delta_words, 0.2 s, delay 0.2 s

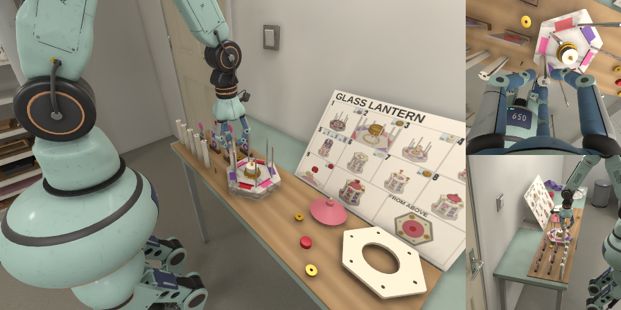R -31 362 583, 1 100 -1, 38 -1 -93, 29, tips 0 -23 146, 19 11 146, -20 11 146. Base. Camera 513, -4 58 81, 100 7 0

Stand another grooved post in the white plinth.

R left 14 up 45 away 10 ccw 6 open 6t500497500i503502500m498502500
